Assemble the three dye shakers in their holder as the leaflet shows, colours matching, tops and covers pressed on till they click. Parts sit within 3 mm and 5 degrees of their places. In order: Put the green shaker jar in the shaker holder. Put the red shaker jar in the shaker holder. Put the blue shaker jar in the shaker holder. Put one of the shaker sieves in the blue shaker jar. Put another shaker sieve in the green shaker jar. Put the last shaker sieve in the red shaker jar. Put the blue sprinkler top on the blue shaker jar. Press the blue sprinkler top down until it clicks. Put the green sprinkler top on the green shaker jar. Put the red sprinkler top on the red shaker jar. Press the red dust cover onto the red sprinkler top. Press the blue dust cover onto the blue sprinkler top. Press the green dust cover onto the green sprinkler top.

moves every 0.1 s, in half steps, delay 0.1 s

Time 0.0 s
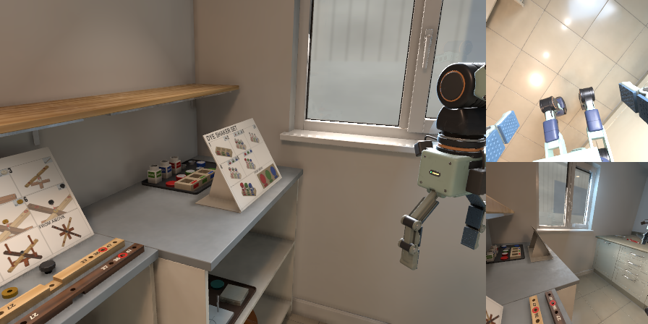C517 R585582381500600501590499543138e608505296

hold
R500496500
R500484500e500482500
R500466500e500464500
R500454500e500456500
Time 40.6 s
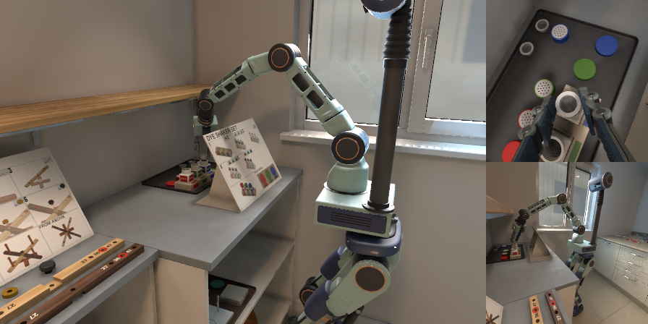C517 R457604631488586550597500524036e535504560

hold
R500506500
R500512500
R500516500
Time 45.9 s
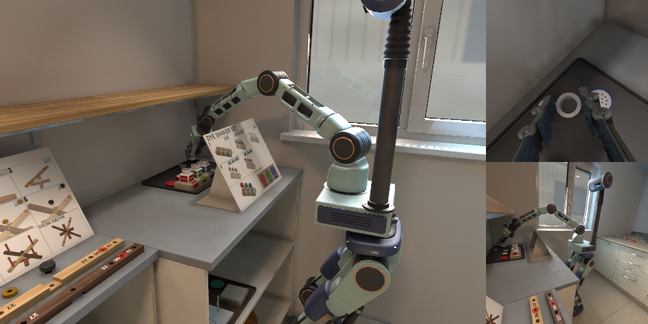C517 R440615668465574558586500552036e528524580

R521468397502526499500e489452404
R520470395499526498500e498460414
R519472396498526496500e501468421
R517474393497526497500
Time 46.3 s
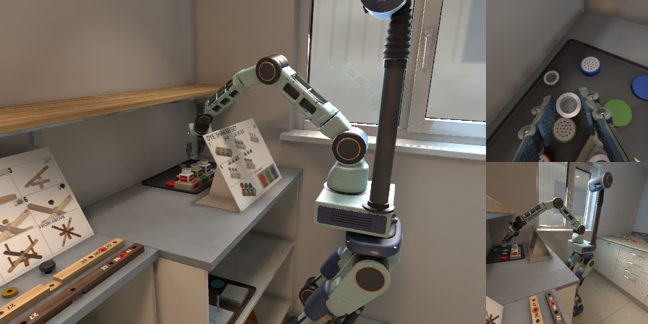C517 R445608646475573563593501536036e526513559

R516480400497524497500
R515486404497522499500
R514498416497520499500
R510504433498516496500
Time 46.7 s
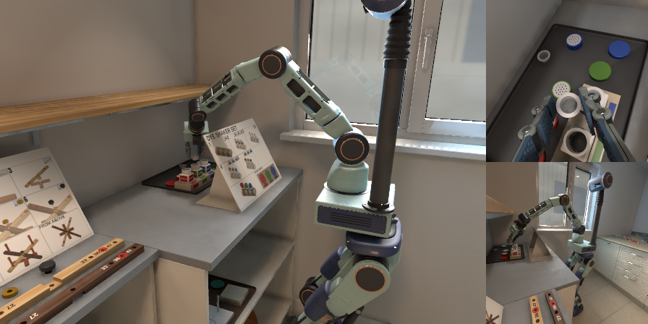C517 R449603624487575565598501519036e527507545

R506506463498510496500
R501504487
hold
hold
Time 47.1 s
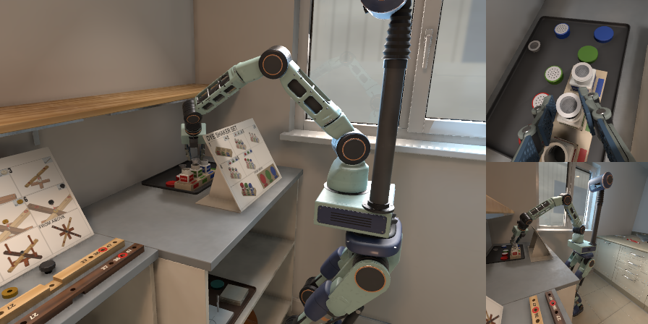C517 R450604615493575565599500511036e526507540

hold
hold
R497506499
R497512499
R497516499
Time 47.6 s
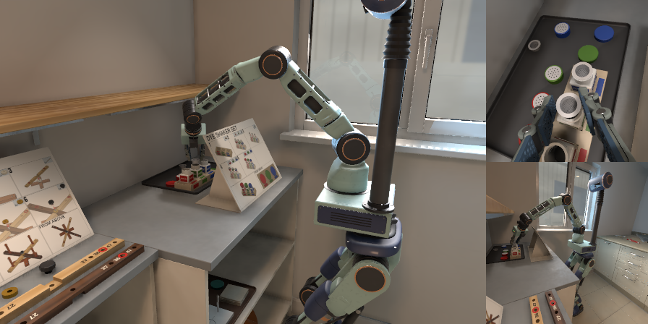C517 R450605615493576565599500511036e526508540

R499516498501500502500
R500514500
R501510502
hold
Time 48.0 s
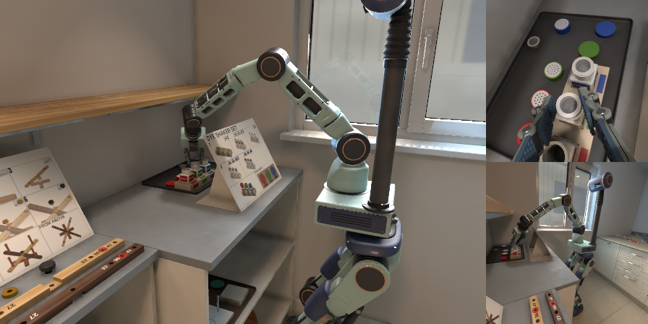C517 R450608614492575565599500511036e524509540

R500502500
hold
hold
hold
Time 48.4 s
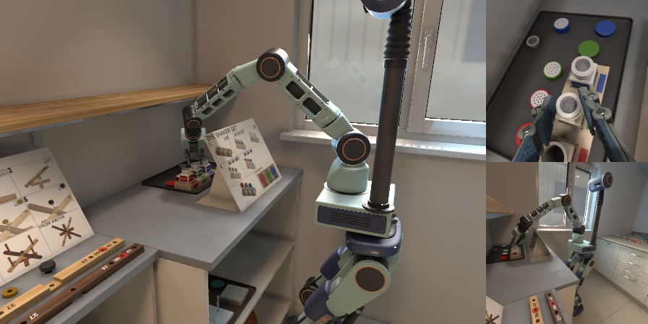C517 R450608614492575565599500511036e524509540

R500502500500500500510
hold
hold
hold
R498494505
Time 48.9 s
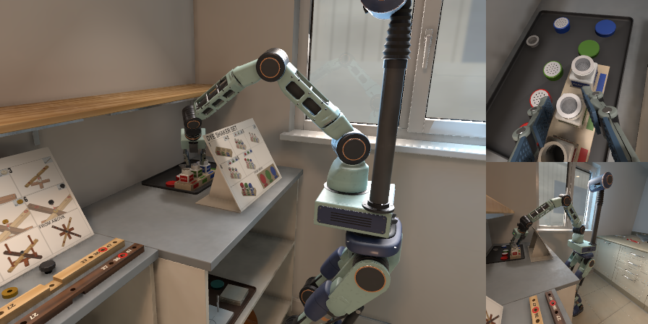C517 R450609614492575565599500511046e524509540

R496484515
R489478535500494500500
R477480564503484501500
R468496588505474502500
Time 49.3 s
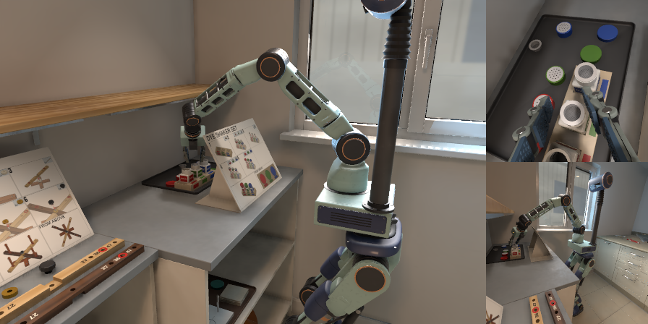C517 R449606618491575565599500513046e525509542

R465518596505468502500
R463532596503466501507
R463540596497466499500
R460544594493466499500
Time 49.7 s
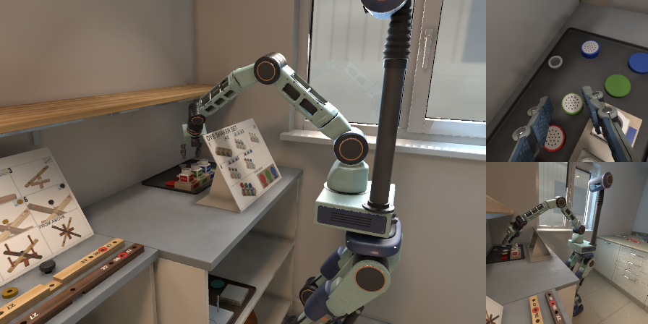C517 R441608638477573564594500534047e523513554

R459544592490468498500
R461540586489472494500
R466534578489476494500
R475524554490484498500
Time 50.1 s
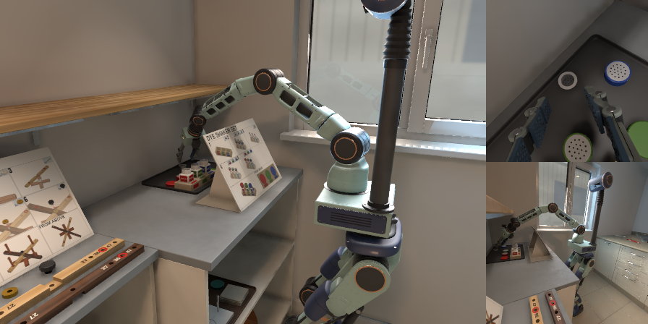C517 R433617658467578553585499553053e524527578

R489510524496492500500
hold
R499498498
hold
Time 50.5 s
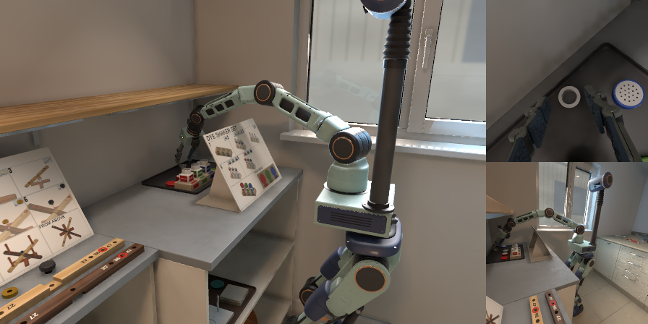C517 R430620665465581547580500560053e525536587

R498508505
R490522513
R487532516
R489530515
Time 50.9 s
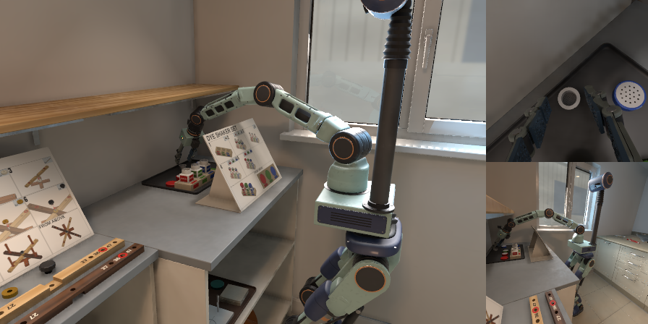C517 R430622666465581547580500560053e525539588

R493516509
R498506505
hold
hold
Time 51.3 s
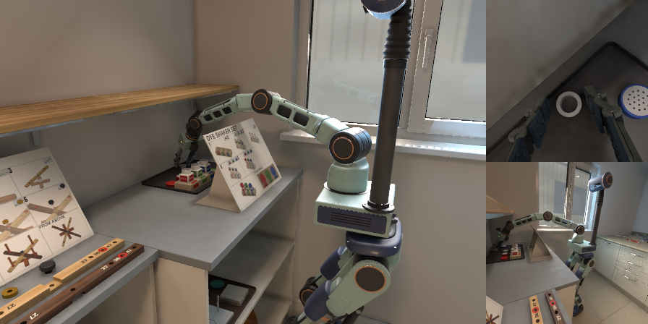C517 R428627668465581547580500560053e523545589

R500500500500500500480
hold
hold
hold
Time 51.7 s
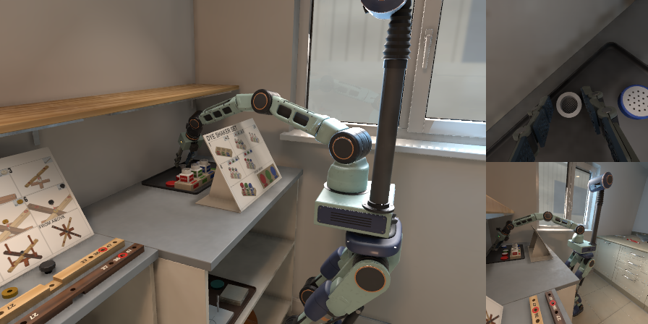C517 R428627668465581547580500560040e523545589

hold
hold
R501496497
R501488497
R505478481503502501500
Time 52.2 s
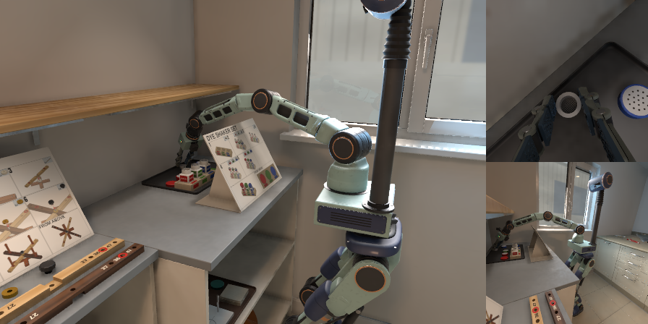C517 R428626668465581547580500560036e523544589

R511472454503506503500
R519466427505510502500e507412445
R526464413505512502500e503410425
R526464404506512504500e499416407
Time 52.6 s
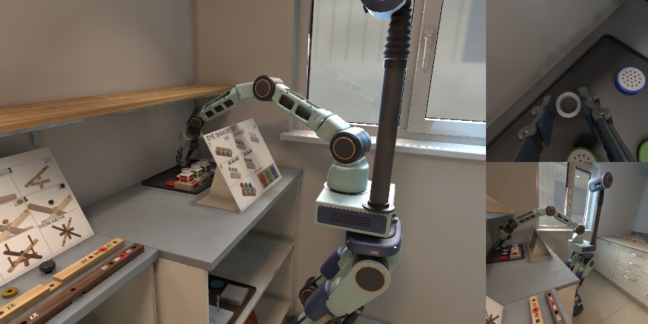C517 R431620657466579551583500556036e524531582

R527462399505514502500
R525464400503516501500
R524462398502518499500
R520462395499520498500
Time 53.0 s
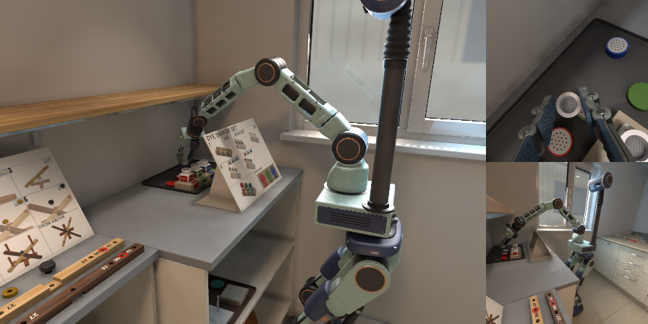C517 R436612635469576557588501547036e524515561

R517464397497520497500
R516470400494520496500
R516478400493520494500
R515490409491518495500
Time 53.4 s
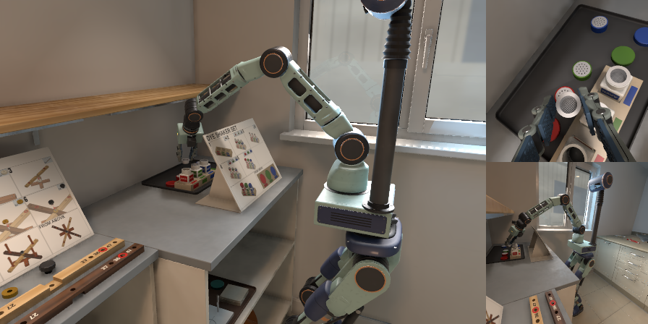C517 R440604613478578559594501534036e527507546

R513502418492516497500
R509506444495510498500
R502506475497504497500
hold
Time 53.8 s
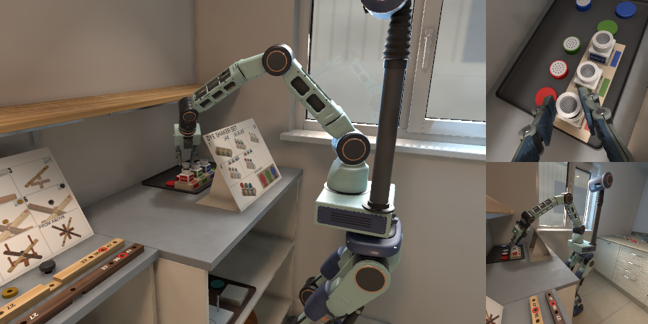C517 R443604599485580557597501524036e528505539

hold
hold
R500506500
R501512502
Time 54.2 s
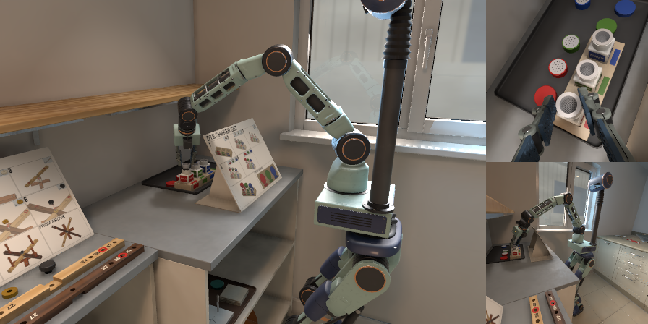C517 R443604599486581557597500524036e528506539

R501516502
R499516503
R498514501
R500510500
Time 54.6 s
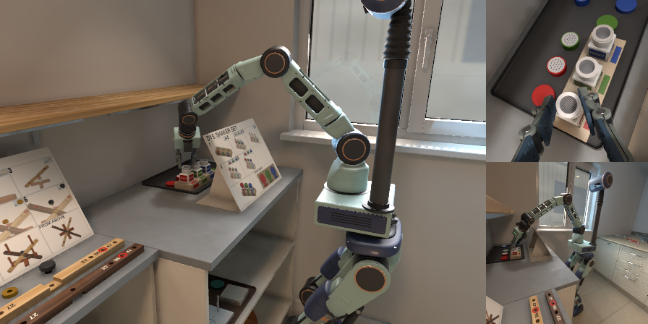C517 R443608599486581557597500524036e527507539

hold
hold
hold
R498504501500500500510
hold
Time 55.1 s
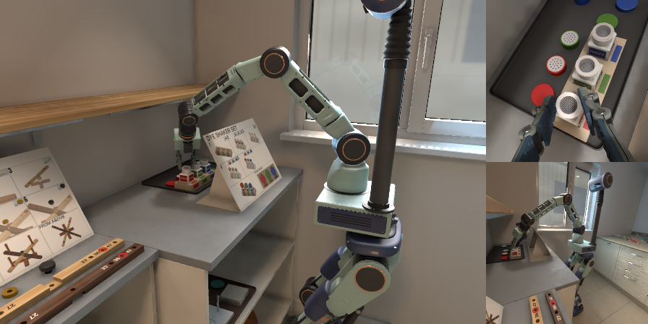C517 R443608599486581557597500524036e526507539

hold
hold
R502494504
R500488511
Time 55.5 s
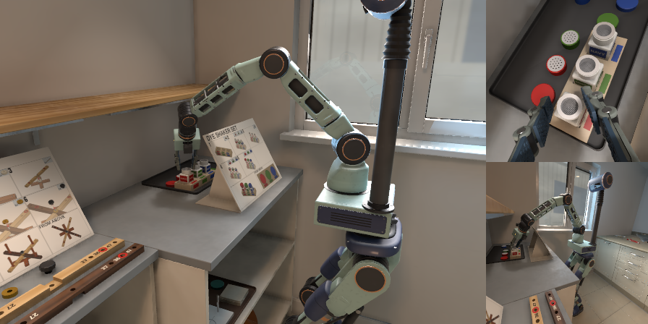C517 R443609599486581557597500524046e526507539

R502484530500498500500
R504482559500492500500
R507486588501488502500
R509492603501486502500e516496556
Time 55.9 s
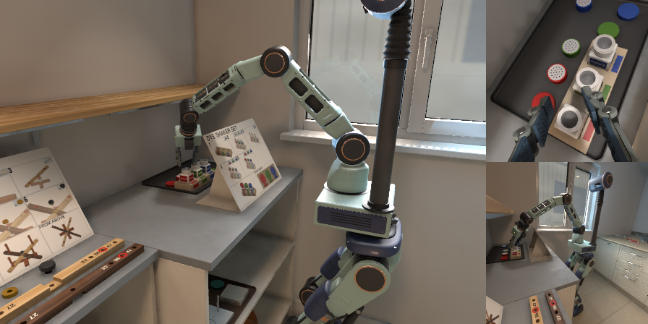C517 R443606606484581557596500527046e527506542

R512500608502484499516e515500565
R513506607500482500500
R513516607500480500500
R514526605498480501500
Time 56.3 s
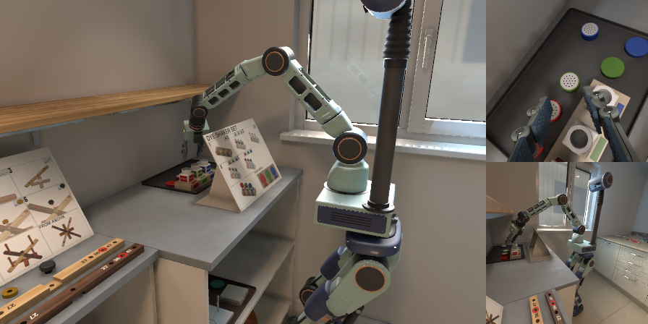C517 R446605629478581555593500538053e530507556

R513534601498482501500
R516538604497484499500
R513538601495484498500
R512538599492484497500
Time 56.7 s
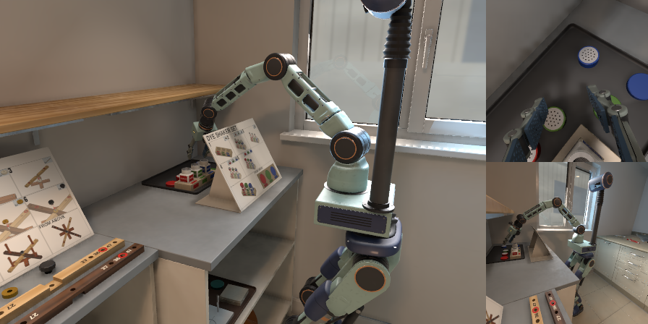C517 R449612651472582550587500550062e533513573

R511534596492486497500
R507530582494488496500
R502518551497492497500
R501508523
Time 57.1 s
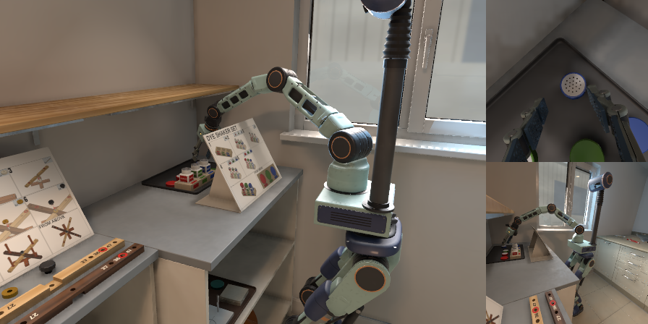C517 R451620672470585542581500558062e537527592

hold
hold
hold
R497510503
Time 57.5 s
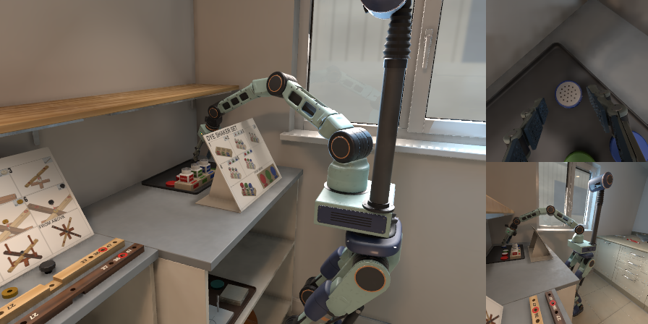C517 R452621675469586542580500560062e537529595

R493520509
R491530515
R489528515
R491522510
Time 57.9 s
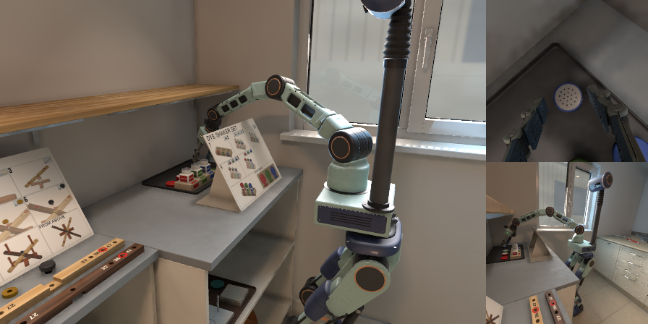C517 R450624677470586542580500560062e536533596

R496514506
R499506503
hold
hold
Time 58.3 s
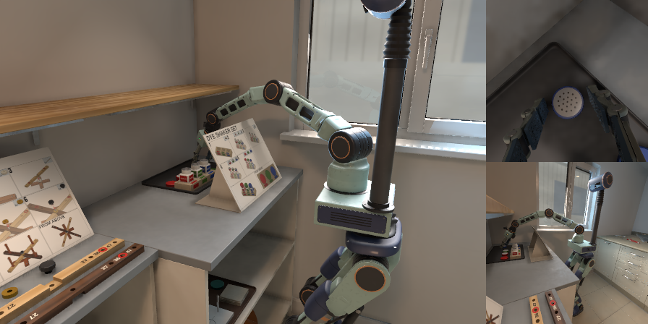C517 R449628678470586542580500560062e535537597

R500500500498500501460
R500500500498500501460
R500500500500500500460
R500500500500500500460
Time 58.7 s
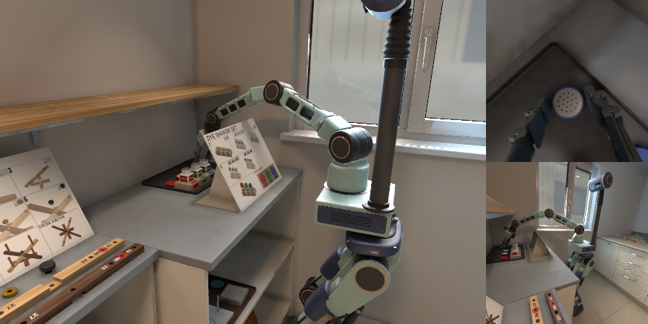C517 R449628678469586541580500560047e535537598

R500500500500500500490
R501500502500500500490
R501488497500500500490
R503468492
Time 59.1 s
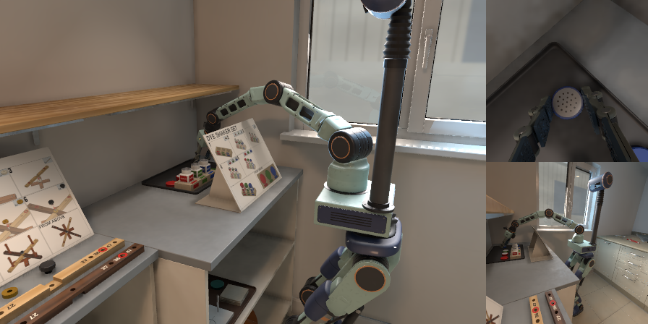C517 R449628678469586541580500560044e535537597

R506448473505504502500
R513440444509510505500e511410445
R516440421511516506500e503400416
R519444411514520507500e488408392
